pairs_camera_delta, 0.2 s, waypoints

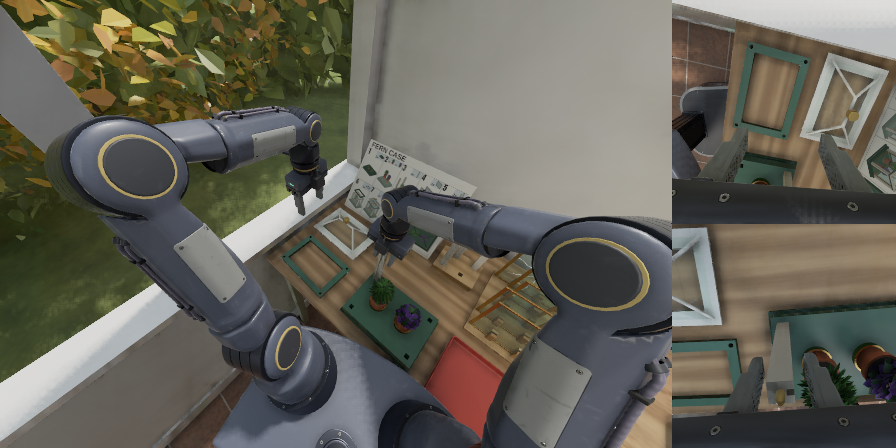R 139 97 654, -1 63 77, 73 53 -43, 38. L -72 -61 639, 0 63 77, 58 -63 51, 68. Base. Camera 740, 0 -63 -77

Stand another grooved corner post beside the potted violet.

R: position x=+0 y=-16 z=-19 rotation rx=+0.1 ry=+0.0 rz=+0.0 | L: position x=+0 y=+0 z=+0 rotation rx=+0.1 ry=+0.0 rz=+0.0 | base forward=+0 left=+0 turn_left=+0.0
